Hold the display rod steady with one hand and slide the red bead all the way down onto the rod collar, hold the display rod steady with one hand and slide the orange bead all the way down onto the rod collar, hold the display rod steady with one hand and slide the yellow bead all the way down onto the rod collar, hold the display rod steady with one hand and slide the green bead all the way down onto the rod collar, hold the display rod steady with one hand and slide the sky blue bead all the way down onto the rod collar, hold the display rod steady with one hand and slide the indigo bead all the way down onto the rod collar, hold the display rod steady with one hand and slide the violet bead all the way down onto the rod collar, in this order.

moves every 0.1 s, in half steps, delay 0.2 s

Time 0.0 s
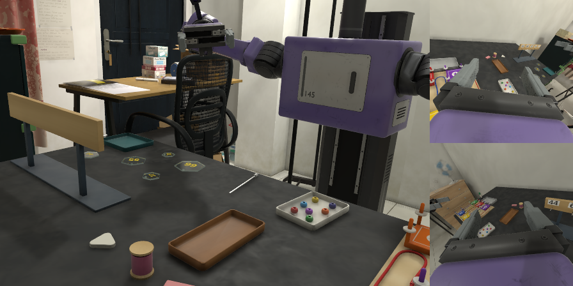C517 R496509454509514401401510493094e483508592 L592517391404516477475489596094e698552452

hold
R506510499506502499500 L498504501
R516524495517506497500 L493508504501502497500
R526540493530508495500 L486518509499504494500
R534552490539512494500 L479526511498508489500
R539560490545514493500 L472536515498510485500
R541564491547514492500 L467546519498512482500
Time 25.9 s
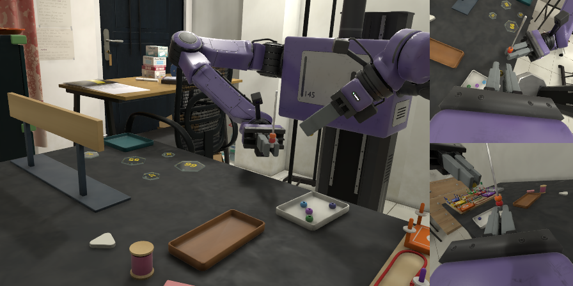C517 R532561437505500400400500495009e477516539 L544541426433567530540498592013e665506410

L461424543502476499500
L473456531
hold
hold
hold
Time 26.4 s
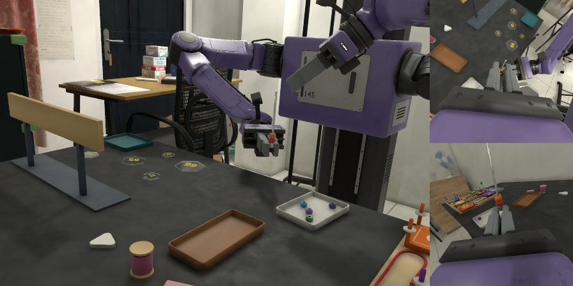C517 R532561437505500400400500495009e477516539 L537526433429568520525498597013e659496411

hold
hold
L482502509
L466502517
L456504520
L458504519
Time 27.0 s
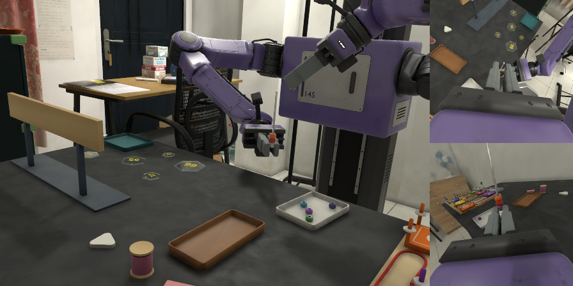C517 R532561437505500400400499495009e477516539 L536526434429568520524497597013e658495411

L471506514499498503500
L486508509
L495512503e497494502
L499518503
L499534503
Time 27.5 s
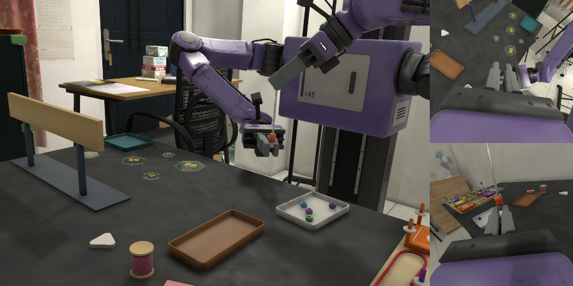C517 R532561437505500400400500495009e477516539 L529527437429567519524498597013e651491411

L501554502
L501576502
L501590502
L501590502
L501580502
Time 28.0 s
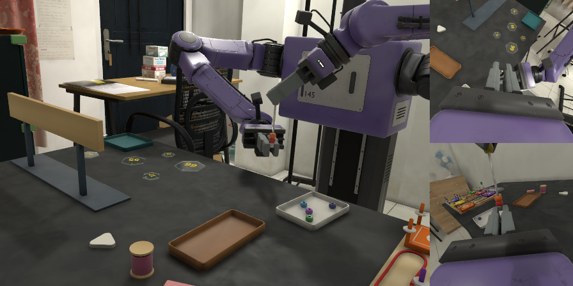C517 R532561437505500400400500495009e477516539 L529538438428567519524498597013e650493410

L501558502
L501536502
L501518502
hold
hold
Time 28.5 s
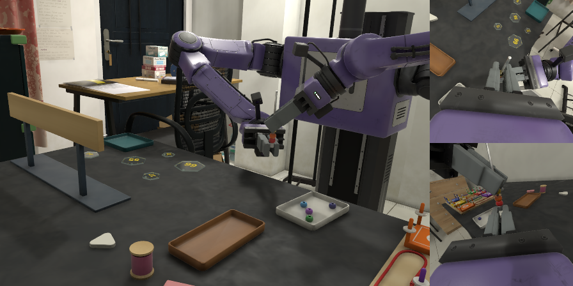C517 R532561437505500400400500495009e477516539 L529549438428567519524498597013e649495408

hold
L500500500500500500510
L500500500500500500506
hold
hold
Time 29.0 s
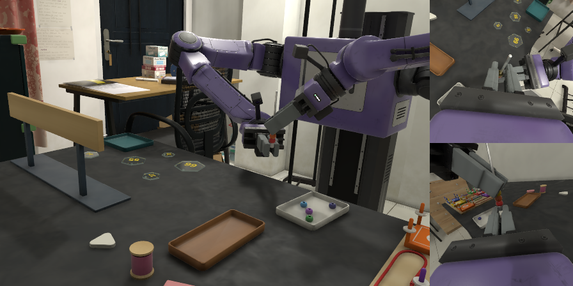C517 R532561437505500400400500495009e477516539 L529550438428567519524498597024e649496408

L503500501
L517498497
L533498489500498500500
L546500476500488500500
L551508461500476500500
L541520448500464500500
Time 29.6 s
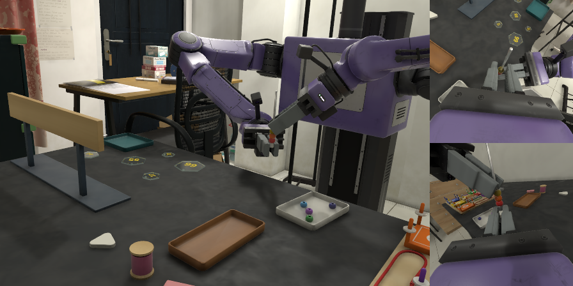C517 R532561437505500400400500495009e477516539 L533549436428567518522498597019e654497409

L528528440500456500500
L520534433497452499500
L515536429497450499500
L514536428498450501500
L514536428498450501500
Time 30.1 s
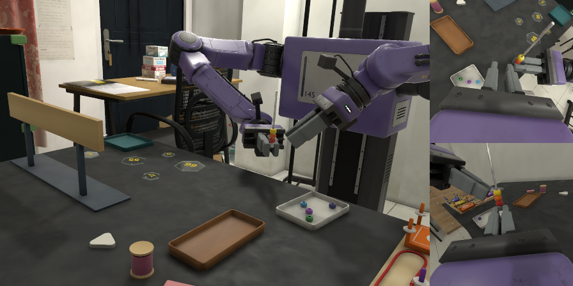C517 R532561437505500400400500495009e477516539 L539555425426567497495498600019e661500410

L514536428498450501500
L514536428498450501500
L514536428497450502500
L515538429497450502500
L514540432497450502500
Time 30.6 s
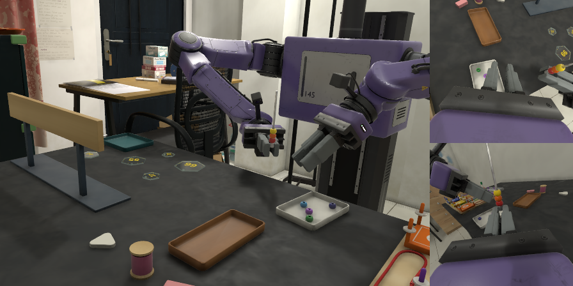C517 R532561437505500400400500495009e477516539 L542561412430567475465499594019e660502409

L514544437498452501500
L511546446497458499500
L508544457497466499500
L506532472
hold
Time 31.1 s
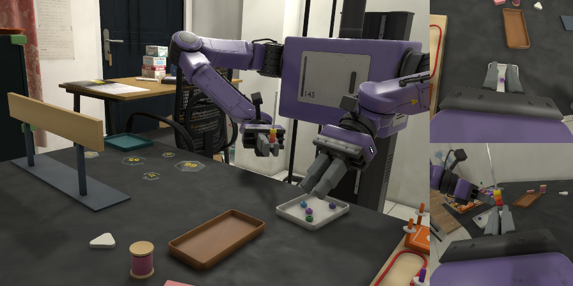C517 R532561437505500400400500495009e477516539 L544570400441566453438500578019e654503407

L502508496500496500500
hold
L500500500
hold
L497500499
L490510499
